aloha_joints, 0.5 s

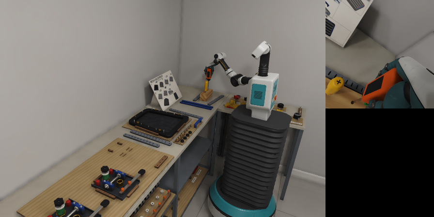R joints 66 33 64 30 -93 -15, 623 -500 1043, 0 0 -100, 100 1 0, 36, tips 15 21 124, 21 71 126, 4 73 125, -12 70 120, -27 69 109. Torso joints 300. Base. Camera -323 1793 1773, 50 -76 -42, -83 -55 2
[1.157, 0.578, 1.108, 0.519, -1.616, -0.260, 0.38, 0.015, 0.021, 0.124, 0.021, 0.071, 0.126, 0.004, 0.073, 0.125, -0.012, 0.070, 0.120, -0.027, 0.069, 0.109, 0.300, 0.000, 0.000, 0.000]

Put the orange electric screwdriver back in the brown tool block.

[1.128, 0.593, 1.091, 0.583, -1.589, -0.339, 0.22, 0.016, 0.058, 0.110, 0.020, 0.052, 0.120, 0.004, 0.061, 0.122, -0.011, 0.065, 0.119, -0.027, 0.069, 0.109, 0.300, 0.000, 0.000, 0.000]
